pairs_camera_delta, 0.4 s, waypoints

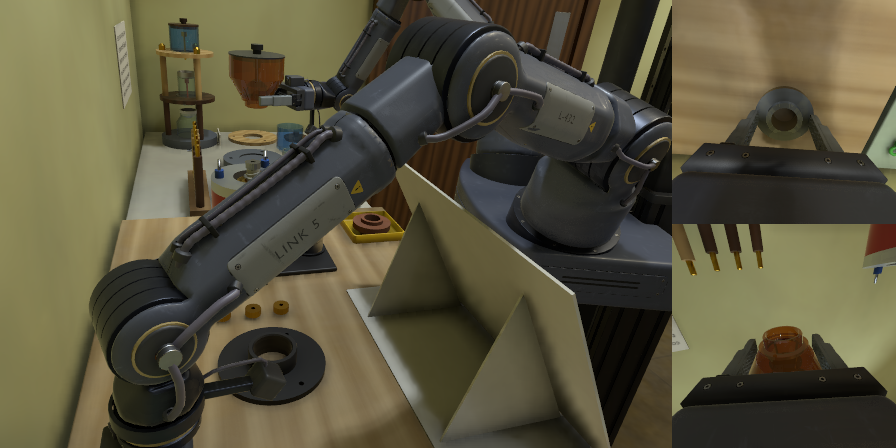R -179 -286 1069, -85 17 -50, 53 40 -75, 79. L -150 269 432, -8 90 43, 29 43 -86, 72. Base. Camera 470, 7 -90 -42

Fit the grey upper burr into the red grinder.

R: position x=+0 y=+0 z=+0 rotation rx=-0.1 ry=+0.0 rz=+0.0 grip=-2 | L: position x=+0 y=+0 z=+0 grip=-32 | base forward=+0 left=+0 turn_left=+0.0
